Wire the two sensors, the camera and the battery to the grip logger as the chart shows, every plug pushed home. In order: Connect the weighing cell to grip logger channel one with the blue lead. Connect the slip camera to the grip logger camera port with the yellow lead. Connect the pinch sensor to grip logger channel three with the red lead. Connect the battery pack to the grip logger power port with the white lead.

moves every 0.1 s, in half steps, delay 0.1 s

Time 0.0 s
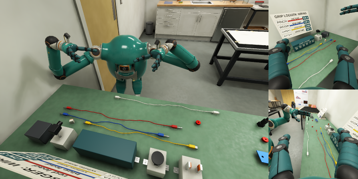C543 R431581406592519465467486407126t500425646i512574647m488574647e351638443 L511593396427517434435514575126t500575645i512426647m488426647e608632449

hold
R500494500e494492506 L500494500
R501480503e489474517 L501480503e501482503
R500466504497500501500e488456523 L501464503498500499500e500466504
R500452504e487444525 L501452503e501454507
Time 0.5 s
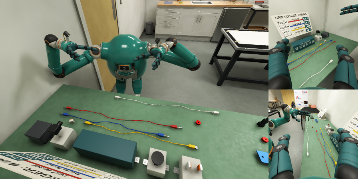C543 R431577406592518465467485407126t500425646i512574647m488574647e349633446 L511588397427517434435515575126t500575645i512426647m488426647e608627450

R501442503e489434521 L499444502499500502500e501444507
R500502500500500500500 L500502500500500500500e500502500
hold
hold
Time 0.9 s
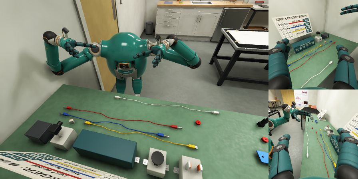C543 R431574406592518465467485407126t500425646i512574647m488574647e348630447 L511586397427517434435515575126t500575645i512426647m488426647e608625450

hold
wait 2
L497498501
L494498503501502503500
L489498508503506506500
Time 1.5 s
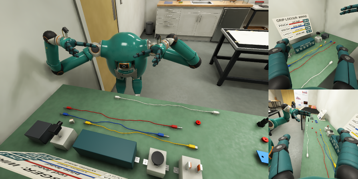C543 R431574406592518465467485407126t500425646i512574647m488574647e348630447 L511585397426516434436515575126t500575645i512426647m488426647e608625450

L482496513506512510500e498502499
L475492516509516514500e497502496
L471488521511518517500e497502494
L467484528515522524500e495504493
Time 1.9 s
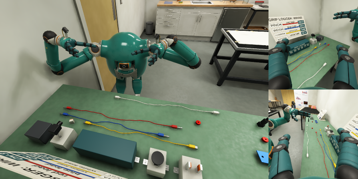C543 R431574406592518465467485407126t500425646i512574647m488574647e348630447 L505584401418512444444503582126t500575645i512426647m488426647e608625449

L464478533517524527500e494506490
L465472536520528531500e494506490
L466466538524530536500e492506489
L470460538529532538500e491508486
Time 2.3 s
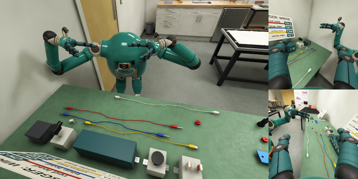C543 R431574406592518465467485407126t500425646i512574647m488574647e348630447 L497578409407499462463479591126t500575645i512426647m488426647e607626447

L476450537532534542500e489510483
L483444532536534547500e487512482
L491436525541534551500e487510482
L502432513546534554500e485510481
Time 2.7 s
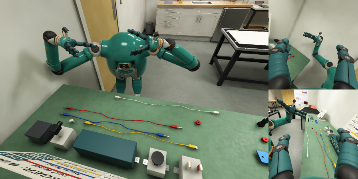C543 R431574406592518465467485407126t500425646i512574647m488574647e348630447 L493565417405473483500447585126t500575645i512426647m488426647e604628443

L512432499550532554500e485512478
L521434482554530556500e485512478
L529438463559530559500e485508478
L534450441565526557500e484506480
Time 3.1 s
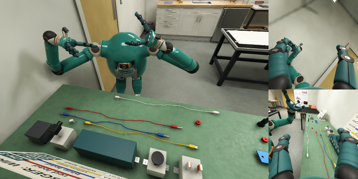C543 R431574407592518465467485407126t500425646i512574647m488574647e348630447 L498549413421441486545428552126t500575645i512426647m488426647e601629438

L536466420570522556500
L537486402574518556500
L535510389577516555500
L529538379582512551500e477508474
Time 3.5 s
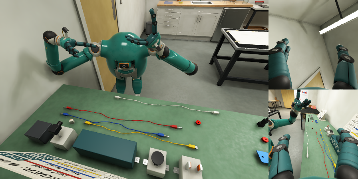C543 R431574407592518465467485407126t500425646i512574647m488574647e348630447 L506545392446427458579439504126t500575645i512426647m488426647e597630434

L522566375585506545500e479504475
L512594380586500542500e479500475
L504616391590500539500e475494475
L496620407593504543500e475488471
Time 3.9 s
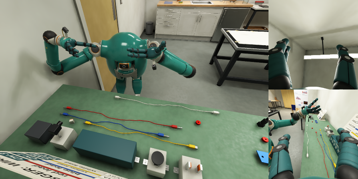C543 R431574406592518465467485407126t500425646i512574647m488574647e348630447 L510565365465453419593478472126t500575645i512426647m488426647e592632428

L485604426592508549500e473476465
L477588447587508554500e468466462
L472580464583502553500e470462463
L470580479581496548500e473460465
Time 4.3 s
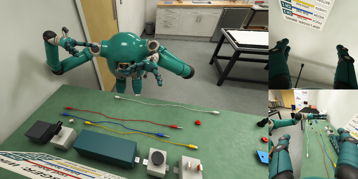C543 R431574406592518465467485407126t500425646i512574647m488574647e348630447 L506587351469500405589536471126t500575645i512426647m488426647e586626421

L477586492579490543500e478460473
L494596499578482533500e483458482
L512604504577472526500e491456488
L527600512574464519500e493454492
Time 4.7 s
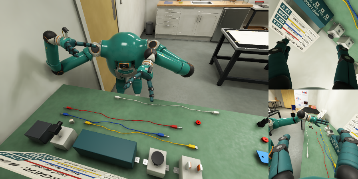C543 R431574406592518465467485407126t500425646i512574647m488574647e348630447 L504609351475547415575564514126t500575645i512426647m488426647e582617416

L538590523569458515500e498462495
L545574531562454511500e497462496
L545562538556454505500e499466497
L544546542551456502500e496464498
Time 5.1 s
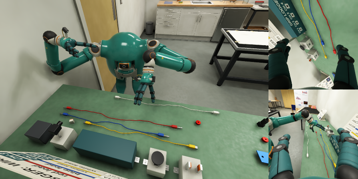C543 R431574406592518465467485407126t500425646i512574647m488574647e348630447 L513627358494581441556551565126t500575645i512426647m488426647e581609416

L544536542545456501500e497466501
L540524540539458498500e499470502
L537520540536462497500e496480498
L532512538530466496500e496484498
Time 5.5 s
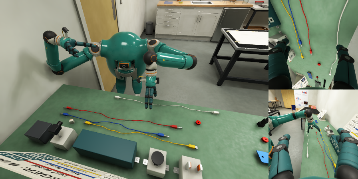C543 R431575406592518465467485407126t500425646i512574647m488574647e348630447 L523634368508595470531527591126t500575645i512426647m488426647e581603416

L528504533525470495500e501478503
L523498528521474495500e499480502
L519500524516480495500e501488503
L514500517511484497500e501490503
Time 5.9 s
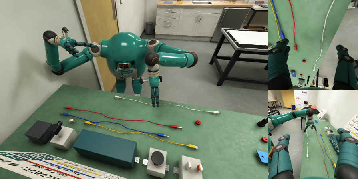C543 R431574407592518465467485407126t500425646i512574647m488574647e348630447 L528635375516598487513511599126t500575645i512426647m488426647e581599416

L509500512508488498500
L507502508505494498500
L503500504503498499500
L500498500
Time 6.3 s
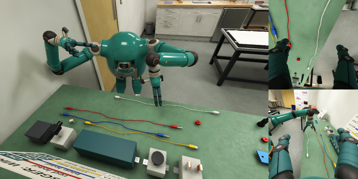C543 R431574406592518465467485407126t500425646i512574647m488574647e349630447 L530635377518598493507506600126t500575645i512426647m488426647e581598416

hold
hold
R497516489502502508500t500503500i500497500m500497500 Lt500497500i500503500m500503500
R494534477507506517500t500512500i500489500m500489500 Lt500488500i500512500m500512500
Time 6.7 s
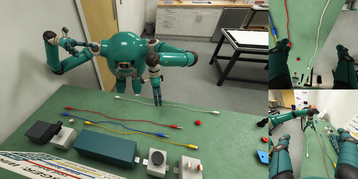C543 R431576406591520465467485407126t500426646i512573647m488573647e348630447 L530635376518598493507506600126t500574646i512427647m488427647e581598416

R490548467509510525500i500489500m500489500 Lt500488500i500512500m500512500
R484556466511512531500t500510499i500489499m500489499 Lt500490500i500511500m500511500
R494502503500500500500t500507499i500490499m500490499 Lt500493500i500511500m500511500 B500500500
Rt500506500i500489500m500489500 Lt500494500i500511500m500511500
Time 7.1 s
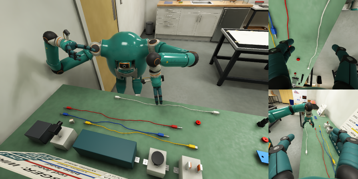C543 R431578403590525464467485407100t500440645i512558647m488558647e348628448 L531635376517598493507506600101t500560646i512442647m488442647e582598416

Rt500506500i500488500m500488500 Lt500495500i500511500m500511500
Rt500506500i500488500m500488500 Lt500494500i500511500m500511500
Rt500507500i500488500m500488500 Lt500493500i500511500m500511500
R494500503t500508500i500488500m500488500e506504494 Lt500492500i500511500m500511500
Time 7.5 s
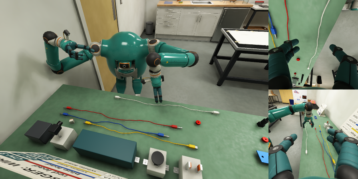C543 R431579403590526464467485407079t500447645i512543646m488543646e348628448 L531635376517598493507506600080t500553646i512456647m488456647e581598416

Rt500509500i500488500m500488500e509508487 Lt500491500i500512500m500512500
Rt500509500i500488500m500488500e514510483 Lt500491500i500512500m500512500
Rt500509500i500488500m500488500 Lt500491500i500512500m500512500
Rt500510500i500488500m500488500 Lt500491500i500513500m500513500
